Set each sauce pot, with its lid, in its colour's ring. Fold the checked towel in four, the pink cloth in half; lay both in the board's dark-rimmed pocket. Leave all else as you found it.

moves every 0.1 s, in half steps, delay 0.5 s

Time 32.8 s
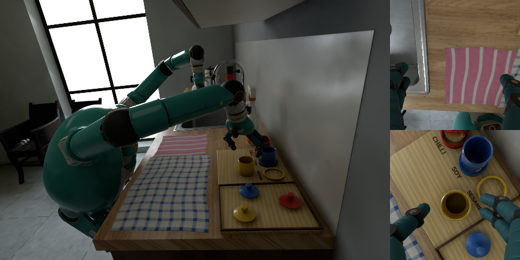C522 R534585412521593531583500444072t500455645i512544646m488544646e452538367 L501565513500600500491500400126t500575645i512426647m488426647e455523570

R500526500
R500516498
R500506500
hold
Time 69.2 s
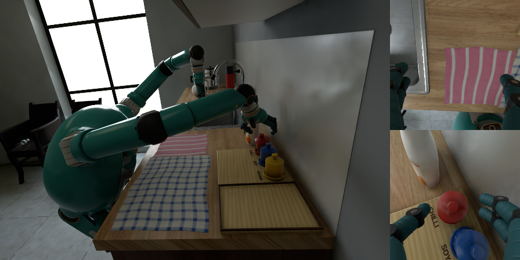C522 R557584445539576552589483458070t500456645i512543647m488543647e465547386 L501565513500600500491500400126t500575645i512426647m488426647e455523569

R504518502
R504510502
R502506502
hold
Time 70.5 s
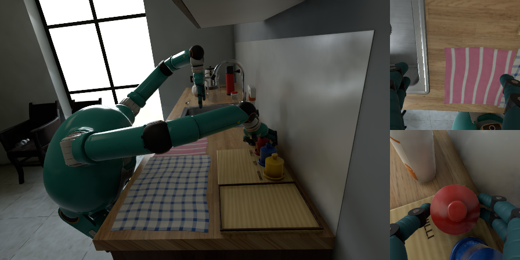C522 R559598447541576551589481458061t500461645i512539647m488539647e467555386 L501565513500600500491500400126t500575645i512426647m488426647e455523569

Rt500511498i500493499m500492499
Rt500516497i500490498m500489498
Rt500515497
Rt500516497i500488498m500487498
R500498500t500515497i500489498m500488498
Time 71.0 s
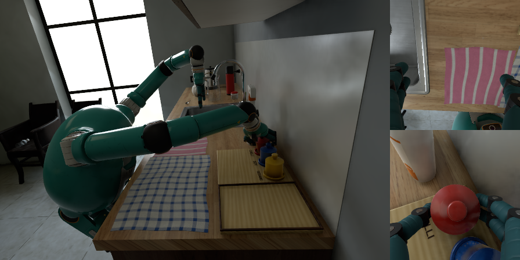C522 R559598447541576551589481458053t500464645i512534647m488535647e467555386 L501565513500600500491500400126t500575645i512426647m488426647e455523569

R500496500498500502500t500514497i500490498
R500494500496500506500t500513497m500489498
R502494500494500508500t500512497i500491498m500490498
R502494502492500512500t500512498i500492499
R502496502489500514500
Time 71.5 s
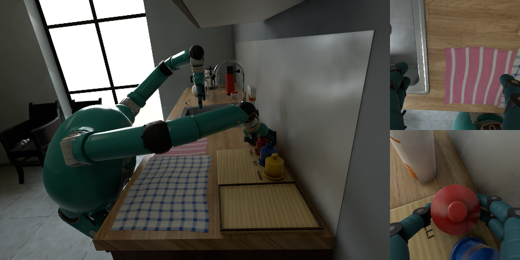C522 R559598447541576551589481458050t500466645i512533647m488534647e467555386 L501565513500600500491500400126t500575645i512426647m488426647e455523569

R502496502489500514500t500512498
R502496500489500514500
R500494500489500514500
R500496502492500510500
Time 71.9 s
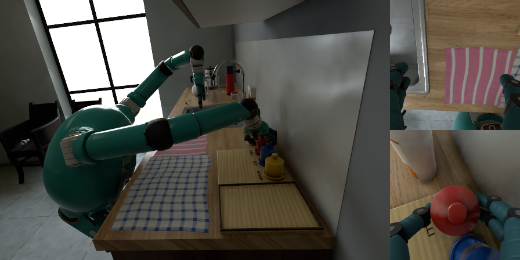C522 R559597447537579548589484458051t500466645i512533646m488534647e468554389 L501565513500600500491500400126t500575645i512426647m488426647e455523569

R500498502496500506500
hold
R498498500498502502500
hold
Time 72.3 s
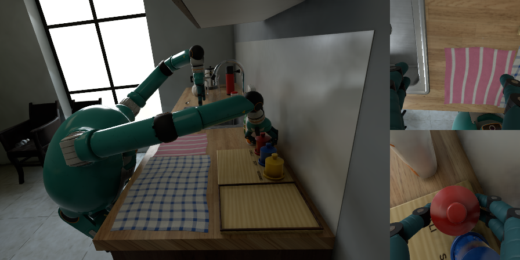C522 R559596447527586542591491460051t500466645i512533647m488534647e471554402 L501565513500600501491501400126t500575645i512426647m488426647e455523569

hold
R502502498t500511498m500491499
R502506498
R502510500
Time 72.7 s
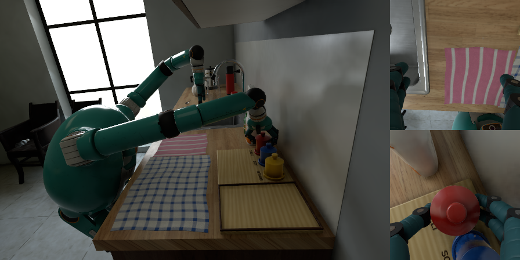C522 R559596447524589540591494460051t500466645i512533647m488534647e472555413 L501565513500600500491500400126t500575645i512426647m488426647e455523569

R502510498
R500510500
R500508500
Ri500493499m500491498
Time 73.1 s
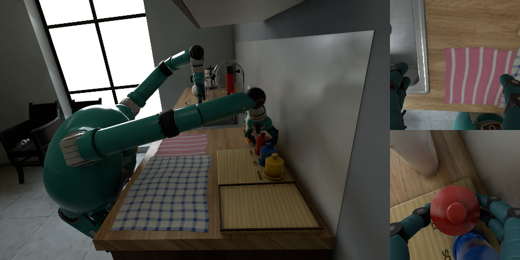C522 R559597447524589539591494459051t500466645i512533647m488534647e472555414 L501565513500600500491500400126t500575645i512426647m488426647e455523569

hold
hold
Rt500505499i500496499m500496499 L494502496t500492500i500509500m500509500
R500500500500500498500t500499500i500501500m500500501 L488504490t500488500i500512500m500512500
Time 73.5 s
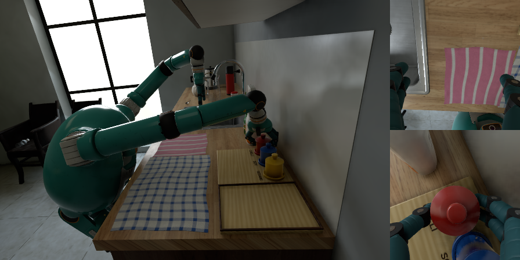C522 R559599447524589539591494459051t500466645i512533647m488534647e472556413 L501565513500600500491500400126t500575645i512426647m488426647e455523569

R500492498502500496500t500498500i500502500m500502500 L481508483t500489500i500511500m500511500
R498478498506500494500t500497500i500503500m500503500 L473512477t500492500i500511500m500511500
R496458500510498488500t500497500i500504500m500504500e486466435 L469514473t500493500i500511500m500511500
R490444500511498482500t500493500i500507500m500507500e483460421 L467514473t500494500i500511500m500511500
R480440497505492484500i500507500e478462433 L467514473t500494500i500511500m500511500
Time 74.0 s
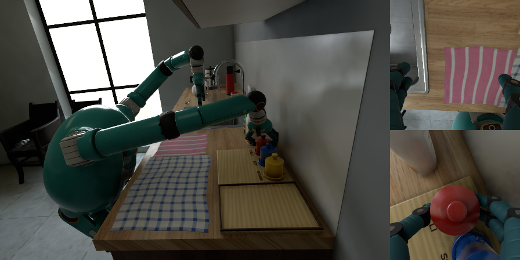C522 R559599447524589539591494459052t500465645i512534647m488534647e472556413 L500565512500600500491500400121t500570646i512432647m488432647e455523570

R466448499494480490500t500505500i500495500m500495500 L467514473t500493500i500511500m500511500
R452460502480466499500t500507500i500494500m500492500 L467514473500502500500t500492500i500511500m500511500
R440486502464458511500t500502500i500498500m500498500 L467518475t500492500i500511500m500511500
R432488503456452512500t500510499i500492499m500492499 L469514473t500491500i500511500m500511500
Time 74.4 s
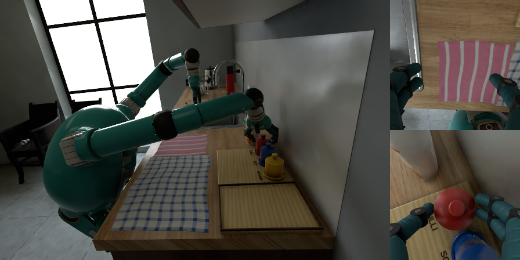C522 R559593447530585543591489459059t500461646i512537647m488538647e471552403 L494568507500600501491501400095t500558646i512446647m488446647e455523569

R428492503453448514500t500502500i500498500m500499500 L469514473t500491500i500505500m500505500
R428494503453448514500t500510498i500492499m500491499 L467514471t500491500i500505500m500505500
R428496505456446512500t500501500i500498500m500498500e493468536 L467514473t500489500e512508490
R428506511466442509500t500507499i500494499m500494499e490472512 L467514473t500498499i500505499m500505499
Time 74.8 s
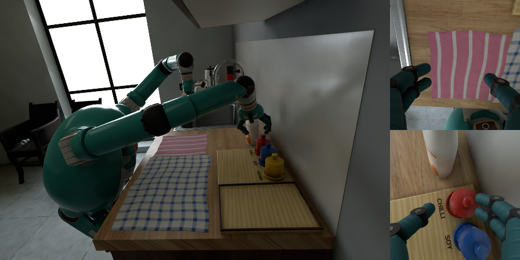C522 R550583447526588541596482479056t500463646i512536647m488536647e467545394 L486571501500600501490501400074t500550646i512459647m488459647e455521568

R429516517476438505500t500497501i500501500m500501500e490484488 L467514473498502502500t500490498i500510498m500510498
R429524519488432502500t500497501e491488470 L467514471t500497499i500502499m500502499
R431524523496430502500 L467514471t500489498i500505499m500505499
R431528525500430502500 L467514473500500500500t500501501i500495501m500495501
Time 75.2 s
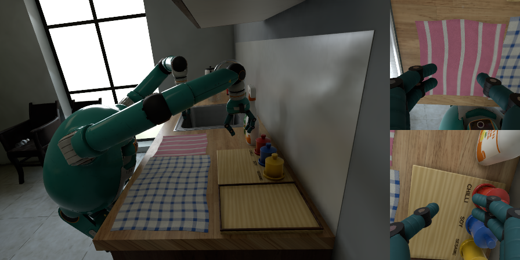C522 R534581447506599514597491522044t500470645i512531646m488530646e467539402 L479574495501600501490501400055t500539646i512467647m488467647e456520566

R433530528500428502500 L467514475t500502501
R435528528500430500500 L467514473
R441526524500438500500e499504484 L467514471e517506475
R455520518500454502500e498502492 L465516469e519508473
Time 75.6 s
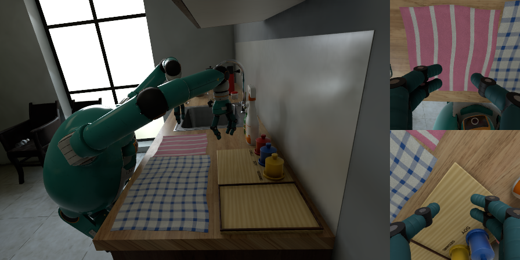C522 R518585450501600500575499567044t500469645i512530646m488530646e464534400 L472577489500600500489500401041t500531645i512473646m488473646e458521563

R472512511500470502500 L465520471
R486506505500486502500 L463522469
L459526464
L455528462
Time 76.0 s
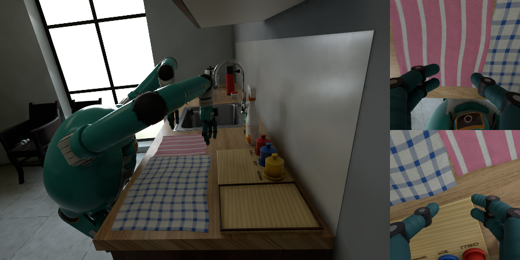C522 R504591456501600500530499595045t500468646i512531646m488530646e463535394 L464580483500600500489500401045t500532645i512470647m488470647e459519558

L455528462
L457528464
L461526469
L471518475
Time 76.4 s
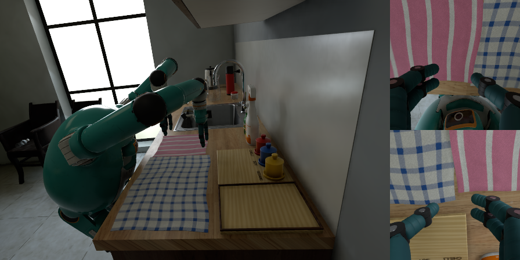C522 R498594459500600500511500599045t500468646i512531646m488530646e463536392 L456585476500600500489500401045t500532646i512469647m488469647e462520551

L483512485
L492506494
L498502498
Le496494498
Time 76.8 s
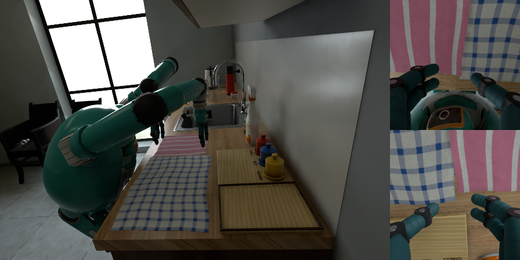C522 R498594459500600500511500599045t500468646i512531646m488530646e463536393 L446591468500600500489500401045t500532646i512469647m488469647e464518540

hold
hold
hold
B500497500
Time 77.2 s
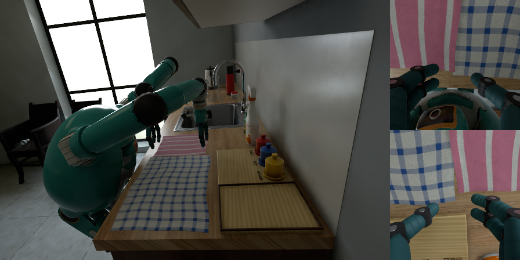C522 R498594459500600500511500599045t500468646i512531646m488530646e463536393 L443594465500600500489500401045t500532646i512469647m488469647e465518535

B500493500
B500487500
B499482500
B499478500
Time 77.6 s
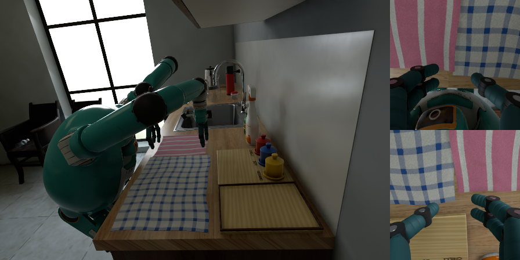C522 R498594459500600500511500599045t500468646i512531646m488530646e463536393 L443594465500600500489500401045t500532646i512469647m488469647e464517535

B499474500
B499470500
B499468500
B499466500
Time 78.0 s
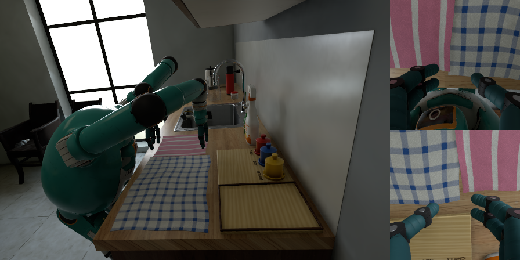C522 R498594455500600500511500599045t500468646i512531646m488530646e463536390 L443594461500600500489500401045t500532646i512469647m488469647e464517532

B499465500
B499464500
B499464500
B498465500
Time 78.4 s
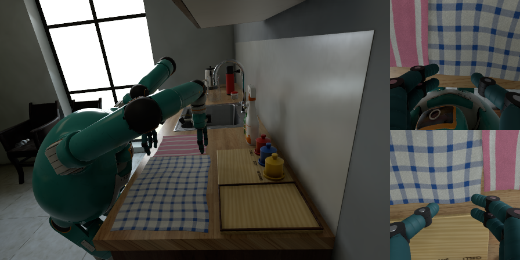C522 R497594443500600500511500599045t500468646i512531646m488530646e462536378 L441594449500600500489500401045t500532646i512469647m488469647e463517521

B498468500
B499470500
B500473500
B499477500
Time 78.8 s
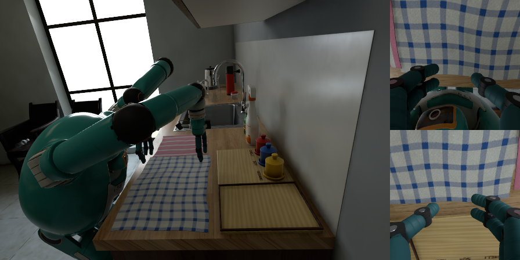C522 R495594427500600500511500599045t500468646i512531646m488530646e460536363 L439594433500600500489500401045t500532646i512469647m488469647e461517505

L500500502 B499481500
B500486500
B500492500
B500497500
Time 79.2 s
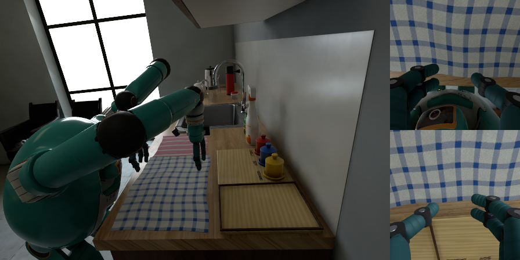C522 R493594413500600500511500599045t500468646i512531646m488530646e458536348 L438593419500600500489500401045t500532646i512469647m488469647e459517491

hold
hold
hold
hold
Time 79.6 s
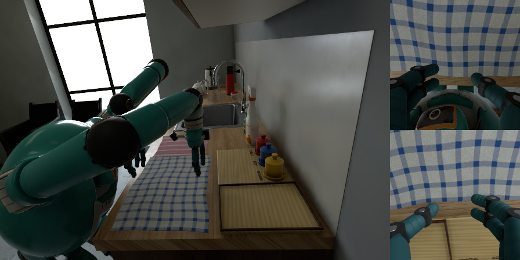C522 R492594405500600500511500599045t500468646i512531646m488530646e457536340 L437593412500600500489500401045t500532646i512469647m488469647e458517482

R500508500 L498508500
R500518502 L496518502
R498532506 L494532506
R498542506 L492544506
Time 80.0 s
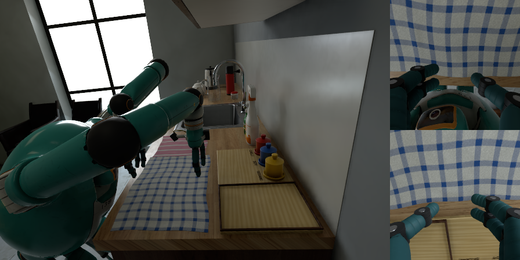C522 R492594405500600500511500599045t500468646i512531646m488530646e457536339 L437593412500600500489500401045t500532646i512469647m488469647e458517481

R498546506 L492546506
R498542504 L494542504
R500534502 L496534502500502500500
R500526502 L498526502
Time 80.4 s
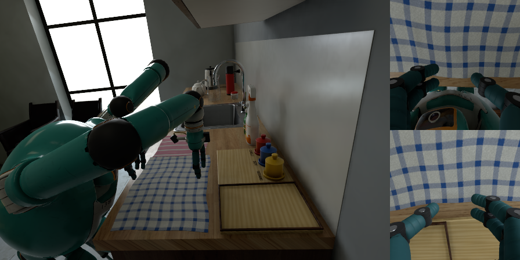C522 R492596405500600500511500599045t500468646i512531646m488530646e458537339 L436596412500600500489500401045t500532646i512469647m488469647e459518481

R500518502 L500518500
R500510500e500498502 L500510500
L500506500
Rm500501501 Le496494498
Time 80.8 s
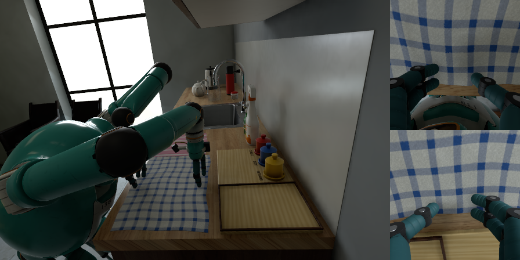C522 R492606406500600500511500599045t500468646i512531646m488530646e460541339 L435606413500600500489500401045t500532646i512469647m488469647e461521478

Ri500500501
Rm500502501
Rt500504500i500497501m500497501 Lt500496500i500504500m500504500
Rt500505500i500495500m500495500 Lt500495500i500505500
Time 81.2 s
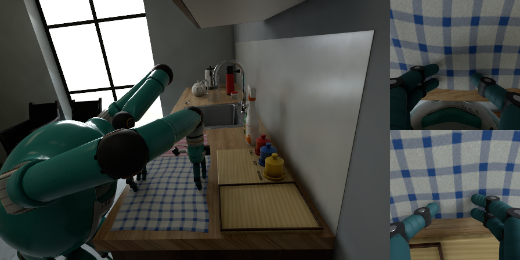C522 R492608407501600500511500599046t500468646i512531646m488530646e460542340 L434609413500600500488500401046t500532645i512469646m488469646e463523477

R500510498t500505500i500495500m500495500 Lm500504500
Rt500505500i500495500m500495500 Lt500495500i500505500m500504500
Rt500505500i500495500m500495500 Lt500495500i500505500m500504500
Rt500505500i500495500m500495500 Lt500495500m500504500
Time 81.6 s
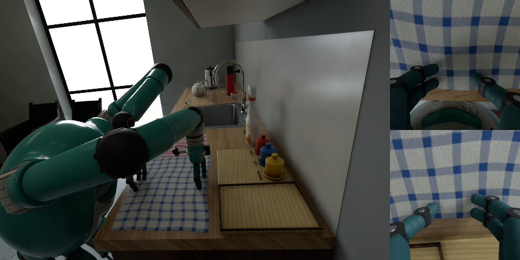C522 R492608407501600500511500599045t500468646i512531647m488530646e460542340 L434609413500600500488500401045t500532645i512469646m488469646e462522477

Rt500505500i500495500m500495500 Lt500495500i500504500m500504500
Rt500505500i500495500m500495500 Lt500495500i500504500m500504500
Rt500505500i500495500m500496500 Lt500495500i500504500
Rt500505500i500496500m500496500 Lt500495500i500504500m500504500
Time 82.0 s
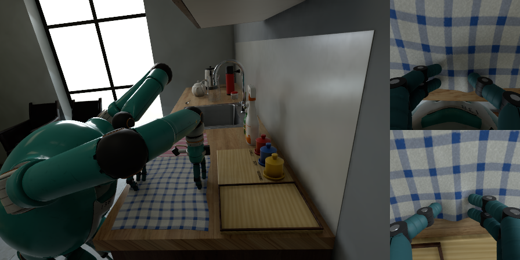C522 R492608407501600500511500599036t500472646i512526647m488525647e460542339 L434609413500600500488500401036t500527645i512474646m488473646e462522477

Rt500505500i500496500m500496500 Lt500496500i500504500
Rt500504500i500496500m500496500 Lt500496501i500504501m500503501
Rt500504500i500496500m500496500 Lt500496501i500504501m500503501
Rt500504500i500496500m500496500 Lt500495500i500504500m500504500
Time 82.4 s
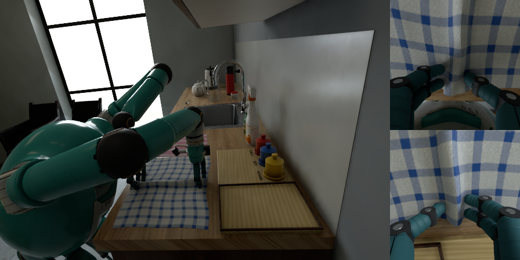C522 R492608407501600500511500599025t500478645i512520646m488520646e460542339 L434609413500600500488500401026t500521645i512478646m488477646e462522477

Rt500504501i500496501m500496501 Lt500494500i500505500m500505500
Rt500504501i500496501m500496501 Lt500495500i500505500m500505500
Rt500504500i500496500m500496500 Lt500495500i500505500m500504500
Rt500505500i500495500m500495500 Lt500495500i500505500m500504500
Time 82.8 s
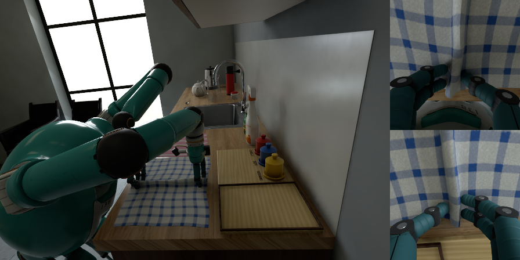C522 R492608407501600500511500599015t500483645i512516646m488515646e460542340 L434609413500600500488499401018t500516646i512482647m488481646e462522477

Rt500505500i500495500m500495500 Lt500495500i500505500m500504500
Rt500504500i500496500m500496500 Lt500496500i500505500m500504500
Rt500500501i500495500m500495500 Lt500501500i500505500m500504500
Rt500499500i500495500m500495500 Li500503500m500505500
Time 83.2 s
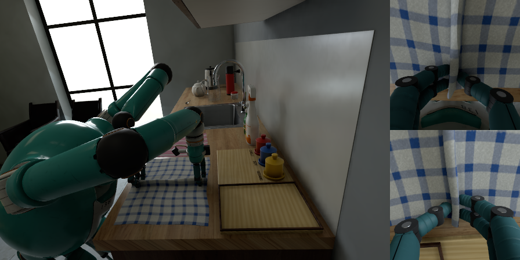C522 R492608407501600500511500599006t500488645i512511647m488510647e460542340 L434609413500600500488500401006t500510645i512488647m488486646e462522477

Ri500494500m500495500 Li500501500m500505500
Rt500502499i500498499m500499499 Lm500505500
Rt500507498i500496498m500496498 Lm500505500
Rt500511496i500494497m500493497 Lt500498499i500502499m500502499
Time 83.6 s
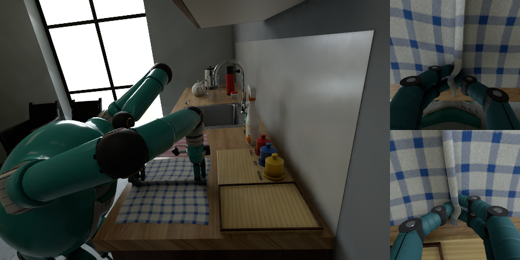C522 R492608407501600500511500599000t500491646i512507647m488506647e460542339 L434608413500600500488500401000t500507646i512491647m488489647e462522477

Rt500513495i500491496m500491496 Lt500493497i500506498m500504498
Lt500489495i500509496m500507496
Lt500488495i500510496m500508496
Lt500489495
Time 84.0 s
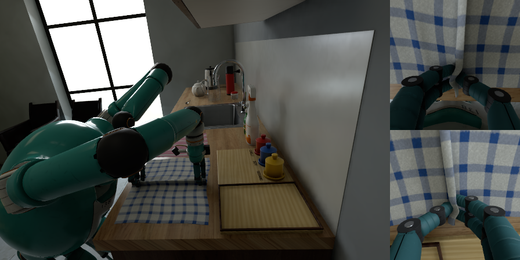C522 R492608407501600500511500599000t500490646i512505647m488504647e460542340 L434608413500600500488500401000t500509646i512493647m488493647e462522477

hold
hold
R500504498 L500498502
R502498498 L500490502
R502486500500500502500 L500478500
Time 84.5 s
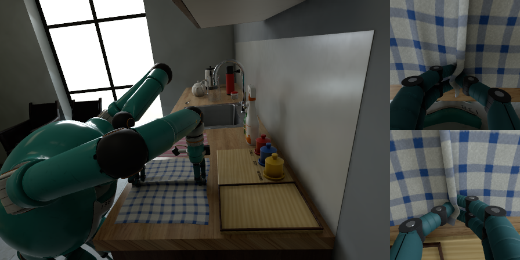C522 R492608407501600500511500599000t500491646i512505647m488504647e460542339 L434609413500600500488500401000t500507645i512493646m488494646e462522477

R500474500 L500470500
R500474500 L500476502502498500500
R502484500 L500484502
R502494498 L500492500
hold
R500500500
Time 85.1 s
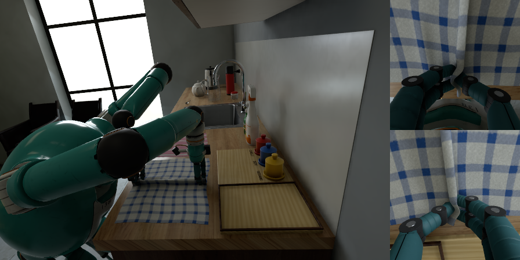C522 R492607407500600500511500599000t500491646i512504647m488504647e460542340 L435606413500600500488500401000t500507645i512493647m488495646e461521478

L498500500
R500498502 L500498502
R502486506 L502486506500500498500
R503468514498500498500 L504468512498500496500
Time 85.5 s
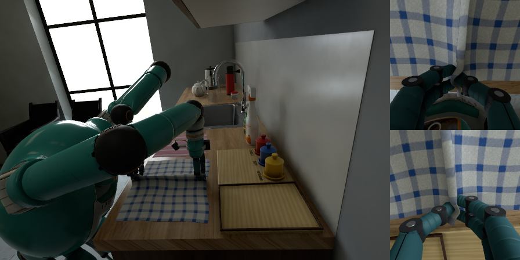C522 R492603407500600500511500599000t500492646i512504647m488504647e459540340 L435602413500600501489501401000t500507645i512493647m488495646e460520479

R503440526498500494500 L505442522498502496500e486490544
R505418534500500492500e489456536 L509420532498502494500e486494556
R508406542502500492500e486454542 L511410538500500492500e486496556
R510404546504498490500e486458546 L512408542502498490500e484496549
R514406549506498488500e486464548 L516406545504498490500e476490545
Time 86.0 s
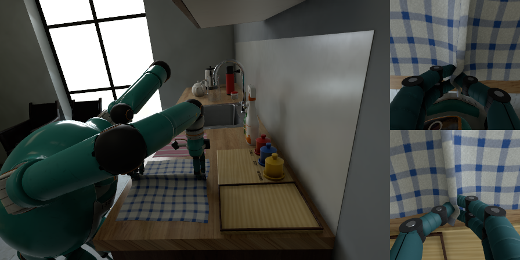C522 R492602407500600500511500599000t500492646i512504647m488504647e459540340 L435601414500600501489501401000t500507645i512493647m488495646e460519480

R518410549508498488500e484468547 L518408543506498490500e483494533
R517422539510496488500 L515422533508498490500e488492512
R513438521514496491500 L513440515510496490500
R507476478518498493500 L507476476514498495500
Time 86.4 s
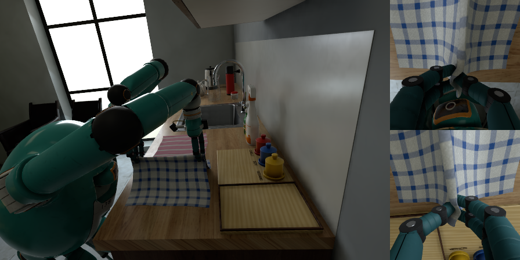C522 R493585414505600500511499599000t500492646i512504647m488504647e457531348 L437585420505600499489500401000t500507645i512493647m488495646e456517491

R500512440520500497500 L500514440516500499500
R497542416520500503500 L495540416516498503500
R493556410520498507500e488542381 L491554410512498504500e514502386
R491562414516498509500e480542393 L491562414508498506500e512512394
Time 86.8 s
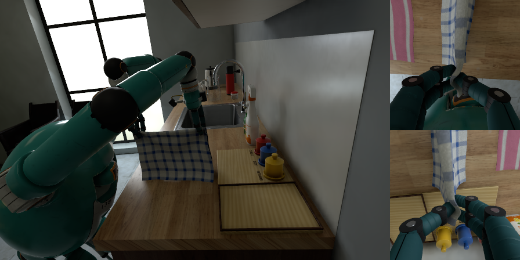C522 R497565424513599506509492599000t500492646i512504647m488504647e454524357 L441565429513599503491504401000t500507645i512494647m488495646e453516499

R489562418510498508500 L491564418506498508500e512524400
R491564424504496510500 L493566422504498508500e511530412
R493566428500496510500 L493566428502498508500
R495564432498498508500 L493564432500500508500
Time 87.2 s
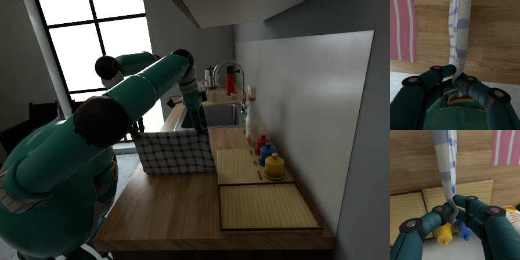C522 R497566414516597520508478597000t500492646i512504647m488504647e453527339 L441566419515598514492515401000t500507645i512494647m488495646e454513482

R494562434496498508500 L492562434498500508500
R494554438494498508500 L494554440496498506500
R494548444492498506500 L496548444496498504500
R498542450488500504500 L496542450494500502500
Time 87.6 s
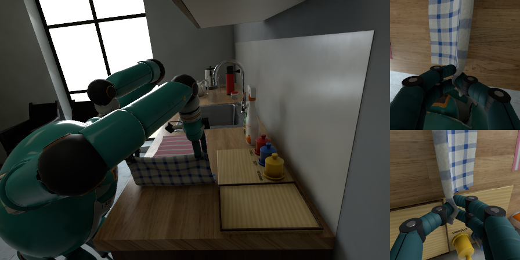C522 R495580396509595529507471595000t500492646i512504646m488504647e448537319 L439580401509598520493521402000t500507645i512494647m488495646e457517460

R498538454486500501500 L496536454494500500500
R498532458488500500500e488502488 L496532456494500500500
R497530460490500502500e488500488 L495530460494500500500e491516472
R499522470492500502500 L497524470494500500500
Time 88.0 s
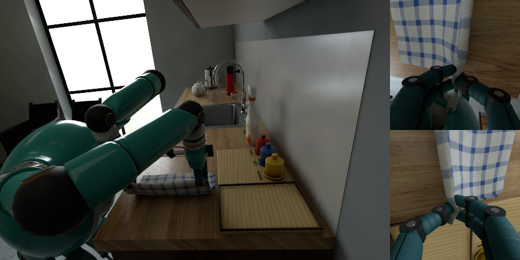C522 R493593382503596526508474596000t500492646i512504647m488504647e444544309 L437593386503598520492520402000t500507645i512494647m488495646e458526445

R501514482494500500500 L499514480
R500508490 L498508492
R500502496
L500500500498500500500
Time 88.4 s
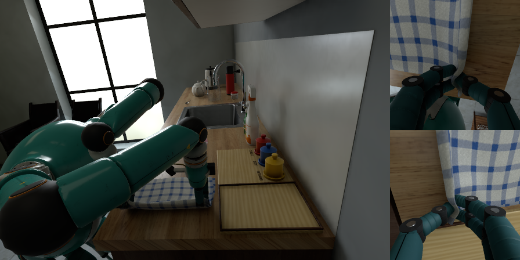C522 R493602371501598518508482598000t500492646i512504647m488504647e442546305 L436601375502599516492517402000t500507645i512494647m488495646e456532436

L500500500
hold
hold
Rt500506497i500497498m500497498 Lt500495497i500504498m500502499
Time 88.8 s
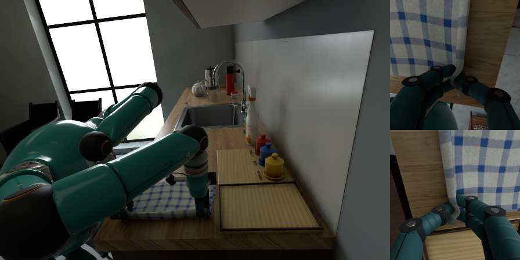C522 R493605366501599514508486599000t500492646i512504647m488504647e441546304 L436605371502599514492514401000t500507645i512494647m488495646e455534433

Rt500497498i500507499m500506499 Lt500504499i500495499m500494500
Rt500490500i500513500m500513500 Lt500511500i500489500m500488501
Rt500489500i500513500m500513500 Lt500512501i500488500m500488501
Rt500492501i500509501 Lt500508501i500492501
hold
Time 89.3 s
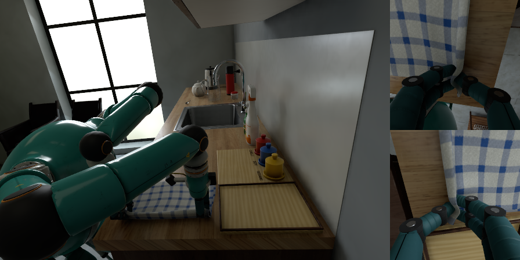C522 R492605366501599514508486599000t500492646i512504647m488504647e441547304 L435605370502599513492513401000t500507645i512494647m488495646e456534433

Ri500501500m500501500 Lm500499500
hold
R498502494 L500502494
R498504488498500500500 L501504486
